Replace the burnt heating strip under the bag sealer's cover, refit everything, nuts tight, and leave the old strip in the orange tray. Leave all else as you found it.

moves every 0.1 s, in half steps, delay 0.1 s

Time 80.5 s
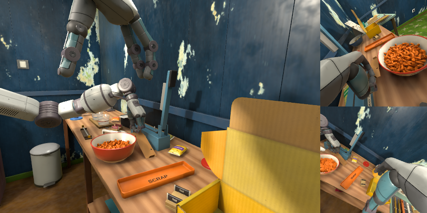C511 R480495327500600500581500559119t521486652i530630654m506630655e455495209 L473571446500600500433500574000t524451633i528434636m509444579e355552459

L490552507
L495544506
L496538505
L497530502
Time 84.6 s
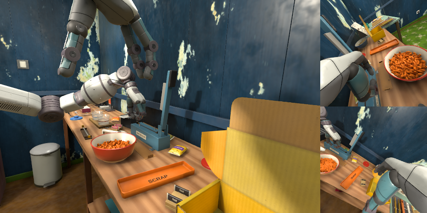C511 R480495327500600500581500559119t521486652i530630654m506630655e455495209 L475552447499600497424502565008t524462633i526421635m509446592e358545462

L526498499484438502500i500499500
L527500500484432502500
L527498500484432502500
L527498500484432502500
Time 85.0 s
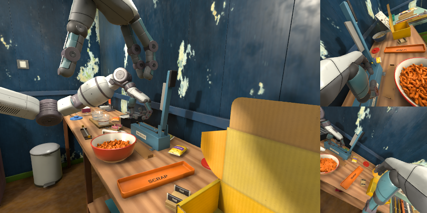C511 R480495327500600500581500559119t521486652i530630654m506630655e455495209 L481552447502599485403505522010t524463633i526420635m509446592e355550460

L526500499484432502500
L528500498484432502500
L527500496484432502500
L531502495484432502500
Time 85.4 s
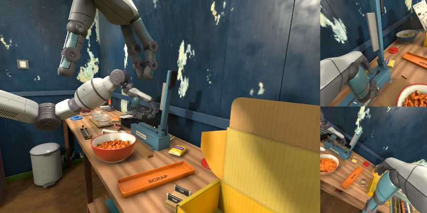C511 R480495327500600500581500559119t521486652i530630654m506630655e455495209 L487551446510596475404503472010t524463633i526420635m509446592e356555457

L535508495486434500500
L546518489488448501500
L554526486494464502500
L548528488498480501500e534496476
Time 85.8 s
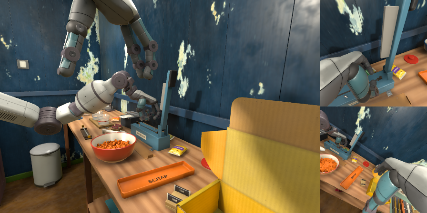C511 R480495327500600500581500559119t521486652i530630654m506630655e455495209 L496554444520594472421498438010t524463633i526420635m509446592e364558449

L535522490
L517512496
hold
L500502500500500500500
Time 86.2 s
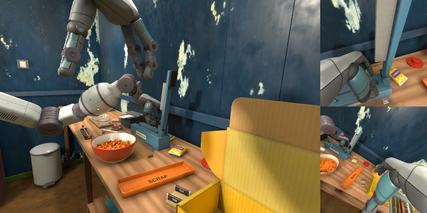C511 R480495327500600500581500559119t521486652i530630654m506630655e455495209 L501557443521594473424498436010t524463633i526420635m509446592e366557447

hold
L500502500
L500512497
L502522496
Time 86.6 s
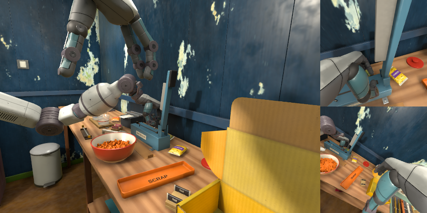C511 R480495327500600500581500559119t521486652i530630654m506630655e455495209 L501558443520594472424498436010t524463633i526420635m509446592e366558447

L504534495
L504536495
L504532495
L502524499
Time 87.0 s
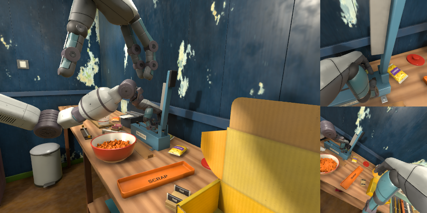C511 R480495327500600500581500559119t521486652i530630654m506630655e455495209 L502565442520594472423498436010t524463633i526420635m509446592e365561445

L500520500
L500516500
L500510500
hold
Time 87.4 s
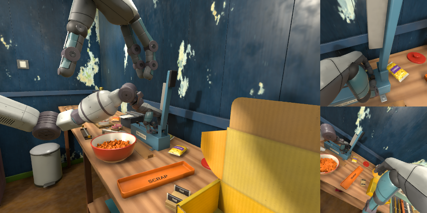C511 R480495327500600500581500559119t521486652i530630654m506630655e455495209 L502569442520594472423498436010t524463633i526420635m509446592e364562444

hold
Lt500498500i500501500
Lt500495500i500505500
hold
Li500505500
Lt500498500i500505500
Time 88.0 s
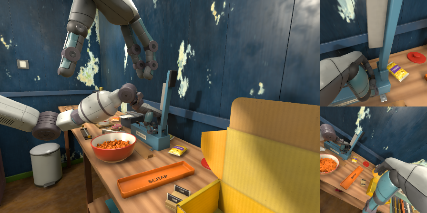C511 R480495327500600500581500559119t521486652i530630654m506630655e455495209 L502569442520594472423498436003t524459633i527425635m509446592e364562444

Lt500498500i500505500
Lt500497500i500499500
Lt500496500i500499500
Lt501498499i501505498
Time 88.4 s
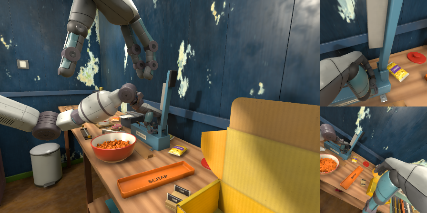C511 R480495327500600500581500559119t521486652i530630654m506630655e455495209 L502569442520594472423498436000t524457633i527427636m509446592e364562444

L500500500t501492495i502513494m500500497
Lt503485491i504519489m500501496
Lt502483491i504520489m500500496
Lt502482491m500500496
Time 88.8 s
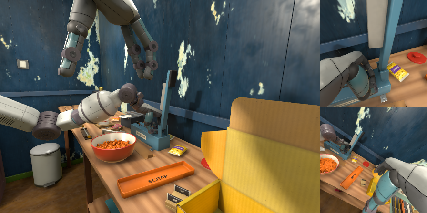C511 R480495327500600500581500559119t521486652i530630654m506630655e455495209 L502569442520594472424498436000t524455632i527428635m509446589e364562444

Li504520488m500500496
Lm500500496
Lm500500496
hold
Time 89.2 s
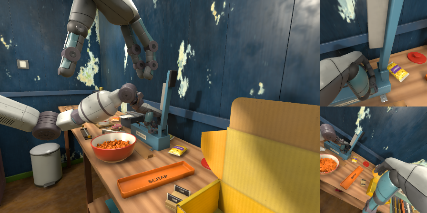C511 R480495327500600500581500559119t521486652i530630654m506630655e455495209 L502569442520594473424498435000t524455633i528429636m509446584e364562444

Lm500500496
hold
hold
L499498498m500498499
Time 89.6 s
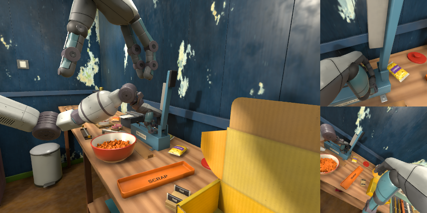C511 R480495327500600500581500559119t521486652i530630654m506630655e455495209 L502569442520594473424498435000t524455633i528429636m509446580e364562444

L499492498
L499486498
L499482498
L499480498
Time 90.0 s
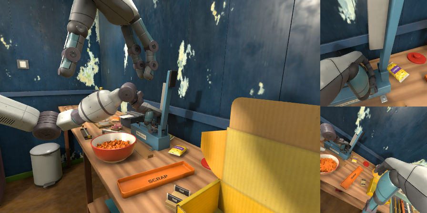C511 R480495327500600500581500559119t521486652i530630654m506630655e455495209 L502567442520594472424498435000t524455633i528429636m509444579e365561445

L498472501
L498464504
L496464505
L496468505
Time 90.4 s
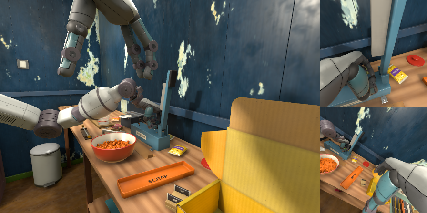C511 R480495327500600500581500559119t521486652i530630654m506630655e455495209 L501560443521594472424498436000t524455633i528429636m509444579e366559446

L498482504
hold
hold
hold
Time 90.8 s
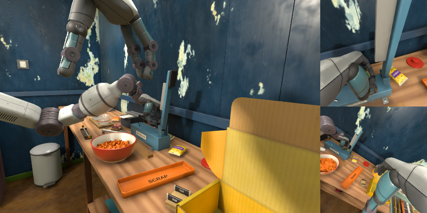C511 R480495327500600500581500559119t521486652i530630654m506630655e455495209 L501557443520594472423498436000t524455633i528429636m509444579e367558446

L488498494
L474494484e482506510
L457490474
L442486463
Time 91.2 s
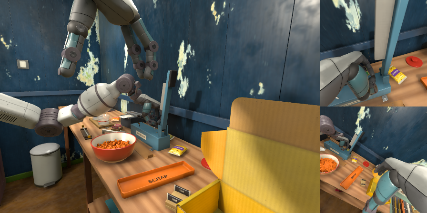C511 R480495327500600500581500559119t521486652i530630654m506630655e455495209 L497557441521594473424498435000t524455633i528429636m509444579e363559448

L426484450500502500500
L417482438500506503500
L425484421499516506500e470516506
L441488409500528507500
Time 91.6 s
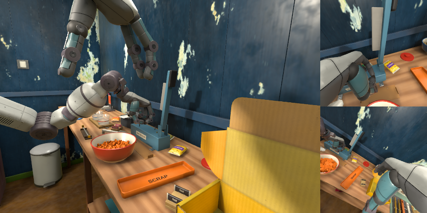C511 R480495327500600500581500559119t521486652i530630654m506630655e455495209 L482553429520594472422498438000t524455633i528429636m509444579e355565449

L465492402500540507500
L484496401500548510500
L494498401500550510500t504483490
L498500403500550507500
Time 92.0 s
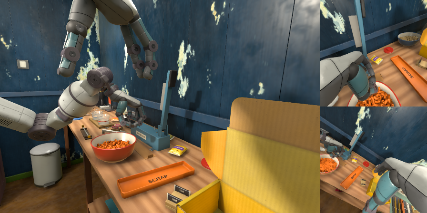C511 R480495327500600500581500559119t521486652i530630654m506630655e455495209 L474552409507595470407494462000t524455633i528429636m509444579e358564447

L498498403500550507500
L497498405499550508500
L499498408499550508500e545472488
L503498417500550507500e542450507
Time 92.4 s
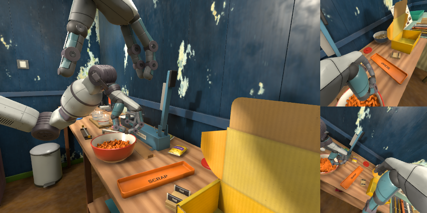C511 R480495327500600500581500559119t521486652i530630654m506630655e455495209 L473552389490595471401489497000t524455633i528429636m509444579e367561443

L507498429500550507500e541432520
L507500441500548507500e542440507
L510500451500548507500e544458486
L512500458499548508500e548470471
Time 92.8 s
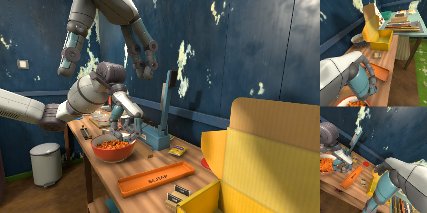C511 R480495327500600500581500559119t521486652i530630654m506630655e455495209 L473552375476595479407483532000t524455633i528429636m509444579e376549444

L514502464499548508500
L516504467500548507500e549458475
L516506471502548506500e548444481
L516510474502546506500e546454472
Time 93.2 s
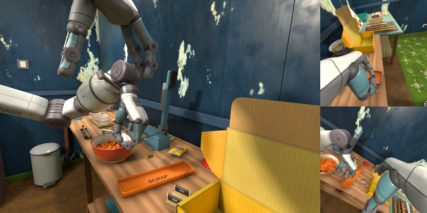C511 R480495327500600500581500559119t521486652i530630654m506630655e455495209 L475553368464593490425478563000t524455633i528429636m509444579e387540438

L513526476499540506500e538480464
L509542479499532506500
L505542489500518503500
L500532497
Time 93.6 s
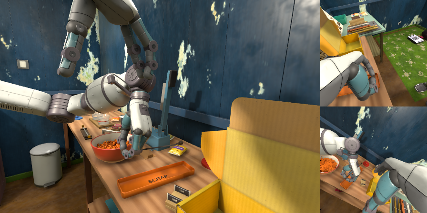C511 R480495327500600500581500559119t521486652i530630654m506630655e455495209 L478559364459591500446475580000t524455633i528429636m509444579e393538431

L498516501
L500504500502500499500
hold
L502500499500500500500
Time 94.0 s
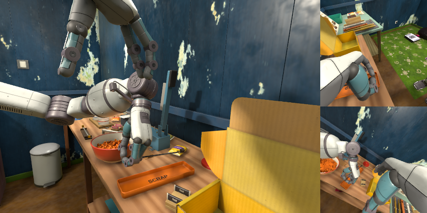C511 R480495327500600500581500559119t521486652i530630654m506630655e455495209 L477562364459591501447475581000t524455633i528429636m509444579e392539431

L501504502
L502514503
L502528503499502498500
L504544502
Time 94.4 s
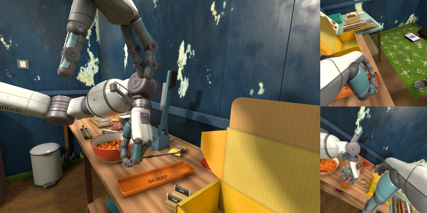C511 R480495327500600500581500559119t521486652i530630654m506630655e455495209 L478564364459591501447475581000t524455633i528429636m509444579e392541431

L505552504499502496500
L504548502t504483491i503520487
L501538502499502498500
L500530500
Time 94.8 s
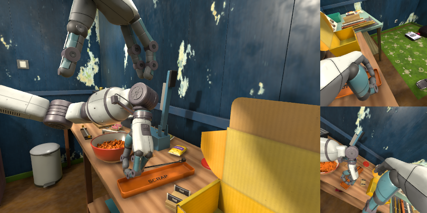C511 R480495327500600500581500559119t521486652i530630654m506630655e455495209 L479574365461592501448477582000t524455633i528429636m509444579e390546430

L500528500
L500524500
L500520500
L500510500
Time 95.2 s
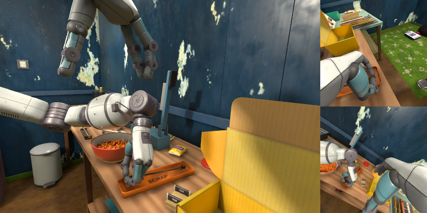C511 R480495327500600500581500559119t521486652i530630654m506630655e455495209 L479580365460592501448477582000t525455633i528429636m509444579e389548429

L500504500
hold
hold
Lt502491496i501511494
Lt501500500i500501500
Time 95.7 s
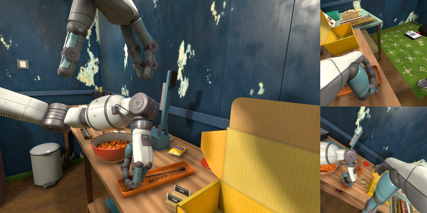C511 R480495327500600500581500559119t521486652i530630654m506630655e455495209 L479581365461592501448477582000t524455633i528429636m509444579e389548429

Lt500501500i500499500
hold
Lt500501500i500499500
hold
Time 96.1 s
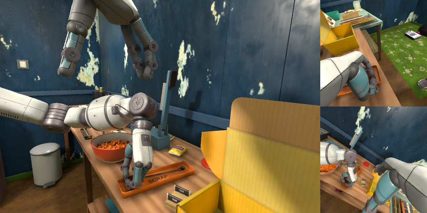C511 R480495327500600500581500559119t521486652i530630654m506630655e455495209 L479581365461592501448477582001t524457633i528427636m509444579e389548429

Lt500504499i500496499
Lt500505499i500496499
Lt500503500i500496499m500501502
Lt500500501m500501505
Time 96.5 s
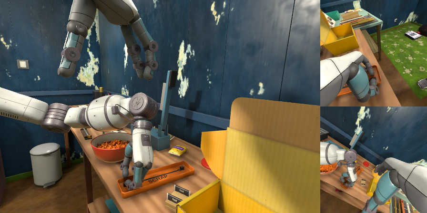C511 R480495327500600500581500559119t521486652i530630654m506630655e455495209 L479581365461592501448477582007t524461632i528424635m509444579e389548429

Li499498501m500501504
hold
Lt500499500
hold
L500492500
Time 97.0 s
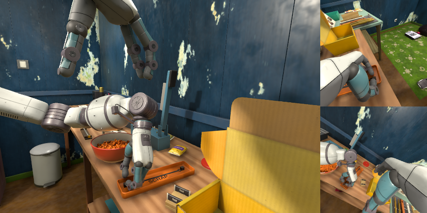C511 R480495327500600500581500559119t521486652i530630654m506630655e455495209 L479581365461592501448477582005t524460633i527423636m509445583e389548429

L500478500
L502456499m500500502e509474509
L502434499i500501499m500500506
L500420500m500500507
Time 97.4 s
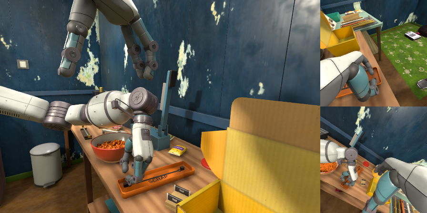C511 R480495327500600500581500559119t521486652i530630654m506630655e455495209 L479572365461592501448477582005t524460633i527422636m509446586e390544431

L498420501m500500506
L500430500
L500448500m500500502e511464509
L500470500e506468513
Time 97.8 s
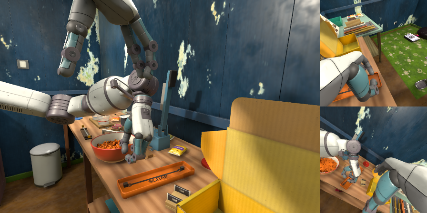C511 R480495327500600500581500559119t521486652i530630654m506630655e455495209 L479557365461592501448477582005t524460633i527423635m509446592e393536432

L501488502
hold
hold
hold
Lt500501502i499498503
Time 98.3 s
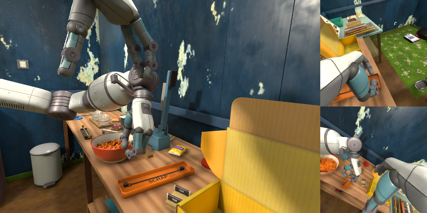C511 R480495327500600500581500559119t521486652i530630654m506630655e455495209 L479556365461592501448477582005t524460633i527423635m509446592e394534433

Lt500509510i497488513
Lt500528519i495469519
Lt498544517i496457513
Lt500541507i498465503
Lt498524500i500484499
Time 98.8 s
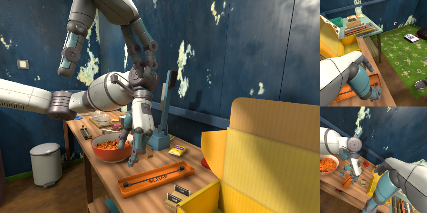C511 R480495327500600500581500559119t521486652i530630654m506630655e455495209 L479556365461592501448477582063t523497654i521382655m509446592e394534433

Lt498511498i500494498
hold
hold
hold
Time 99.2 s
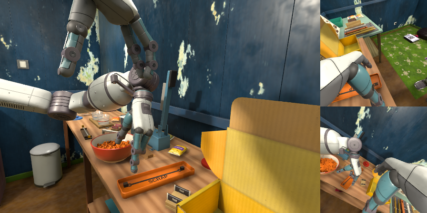C511 R480495327500600500581500559119t521486652i530630654m506630655e455495209 L479556365461592501448477582082t522514652i521376654m509446592e394534433

hold
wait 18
L497484502t500492501i500503500
L492468510502498499500t500488501i500507500
L477460533503488498500t500487501i500508500e474472550
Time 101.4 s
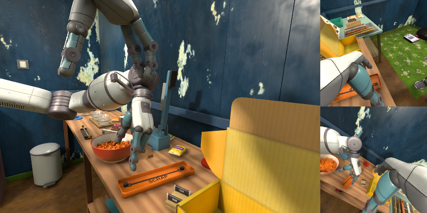C511 R480495327500600500581500559119t521486652i530630654m506630655e455495209 L478553366461592501448477582072t522506653i521381656m509446592e393533434

L458464562504480495500t500489500i500507498e446468587
L438476590505472494500t500490500i500507499e418486602
L425492602505466494500t500489500i500508500e399508600
L423500606504464495500t500489500i500509500e389512595
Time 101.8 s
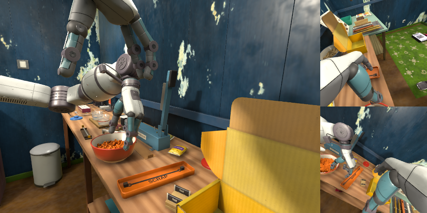C511 R480495327500600500581500559119t521486652i530630654m506630655e455495209 L467547382466594498432477569053t522492653i522392655m509446592e378530454

L423502606505466497500t500489500i500510500e386512585
L423500606507466495500t500489500i500511500
L424500605508466494500t499490500i500511500
L423500606507466495500t500491500i501511500e384514554
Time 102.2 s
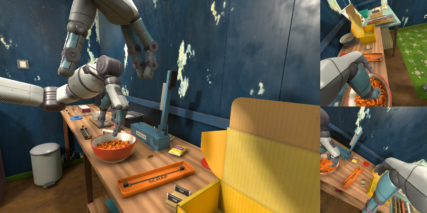C511 R480495327500600501581500559119t521486652i530630654m506630655e455495209 L450548404471596494415478548033t521479653i522405655m509446592e353532470

Re499494498 L423498606507466495500t500491500i501511500e381512547
L424502605507466495500t500491500i501511500e378502542
L424500605508466494500t500491500i501510500e376490539
L424500605508464494500t500491500i500505500e372488534
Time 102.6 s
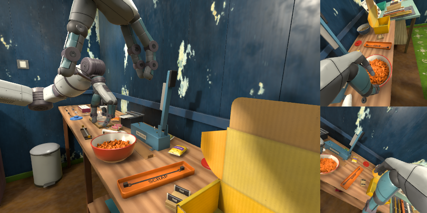C511 R480495327500600500581500559119t521486652i530630654m506630655e455494208 L434548427478597492405481524015t521468653i523419655m509446592e326533480

L424500605507464495500t500497500i500503500e373482528
L424500605507466495500t500497500
L423500603508466494500t501497499i501505499
L423500603508466494500t500499500i500501500
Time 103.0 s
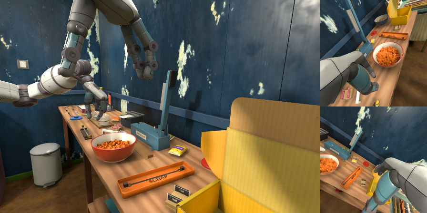C511 R480495327500600500581500559119t521486652i530630654m506630655e455494209 L418548449485599492401485497008t522463653i524423655m509446592e299529485

L422500604508466494500t500498500i500501500
L423500603507466495500t500494499i501505499m500500498e379456495
L423500603507466495500t499500500i500499500m499500500
L423500603507466493500t500502500
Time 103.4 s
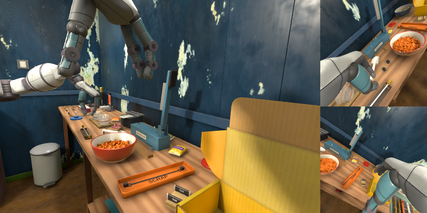C511 R480495327500600500581500559119t521486652i530630654m506630655e455494209 L402547471491599494405490472002t522459653i524426654m509446591e273520484

L423502603508464494500i499496501
L423500603508464494500m500500501
L425504602508466494500
L432524592508470494500
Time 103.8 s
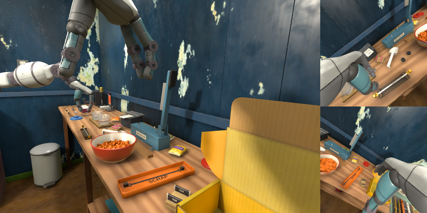C511 R480495327500600500581500559119t521486652i530630654m506630655e455494209 L386548493497600497415496448007t522462653i523422655m508446593e252509479

L444546576507474495500
L466570546503484498500
L487580519502494499500
L497572502
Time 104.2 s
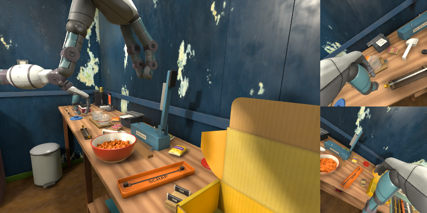C511 R480495327500600500581500559119t521486652i530630654m506630655e455494209 L378561504500600500422500438007t522462653i523422655m508446593e244504475

L500550500
L500522500
hold
hold
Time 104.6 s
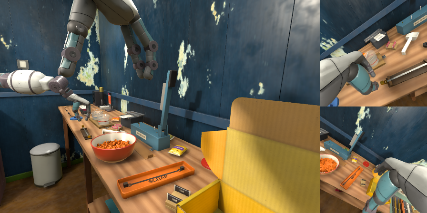C511 R480495327500600500581500559119t521486652i530630654m506630655e455494209 L378567505500600500422500438007t522462653i523422655m508446593e244505475

hold
L502514489
L503526480
L503534483
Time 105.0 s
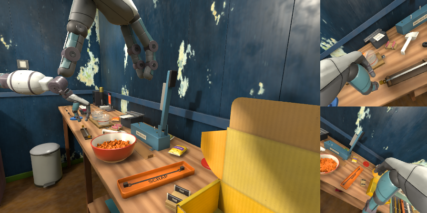C511 R480495327500600500581500559119t521486652i530630654m506630655e455494209 L379570502500600500422500438007t522462653i523422655m508446593e244506475

L502532489
L501528494
L500520497e501496502
L500512500e501494502
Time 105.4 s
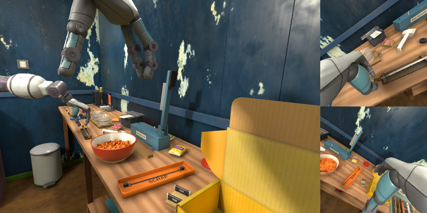C511 R480495327500600500581500559119t521486652i530630654m506630655e455494209 L379576501500600500422500438007t522462653i523422655m508446593e244507475

L500502500
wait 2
Lt500499500i500502500
Lt500496500i501505500
Li501506500
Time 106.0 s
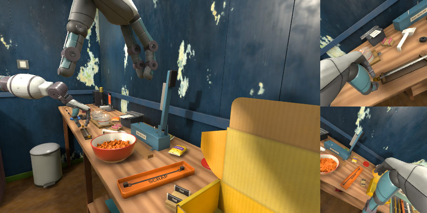C511 R480495327500600500581500559119t521486652i530630654m506630655e455494209 L379576501500600500422500438006t522461653i523423655m508446593e244507475

Lt500496500i501506500
Lt500497500i501506500
Lt500501500i500501499
Lt500495498i501507497m500500498
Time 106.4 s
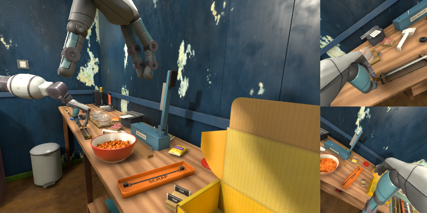C511 R480495327500600500581500559119t521486652i530630654m506630655e455494209 L379576501500600500422500438000t522458653i525429656m508446593e244507475

Lt501487496i502513495m500501496
Lt502481494i503517494
Lm500500496
Li503517494m501500496
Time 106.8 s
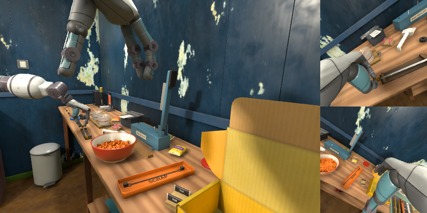C511 R480495327500600500581500559119t521486652i530630654m506630655e455494209 L379576501500600500422500438000t521456652i525431655m508446589e244507475

Lt502484495m501500496
Lm500500496
hold
Lm500500496
